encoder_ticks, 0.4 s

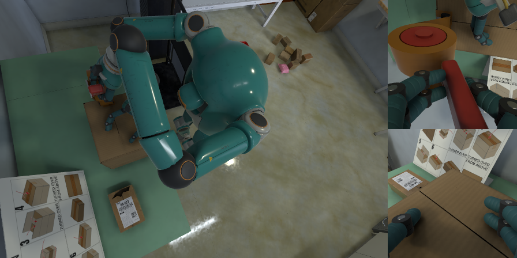R joints 75 45 -64 133 22 -70 152, 458 44 211, 69 54 -48, 65 -75 10, 80, tips 0 -49 145, 12 48 147, -12 48 147. L joints 115 37 -54 97 84 -99 -3, 466 -44 399, 43 -18 -88, 0 98 -20, 16, tips 0 19 147, 12 -15 145, -12 -13 144. Torso joints 467. Base. Camera 416 304 931, -31 -23 -92, -90 39 21
2902,2558,1321,3557,2297,1246,3776,80,0,-49,145,12,48,147,-12,48,147,3356,2467,1437,3150,3007,921,2018,16,0,19,147,12,-15,145,-12,-13,144,467,0,0,2048

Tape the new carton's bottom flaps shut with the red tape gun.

2908,2653,1349,3606,2415,1365,3687,80,0,-49,146,12,48,147,-12,48,147,3339,2503,1447,3185,3013,919,2014,1,0,-10,131,12,5,137,-12,4,137,467,0,0,2048
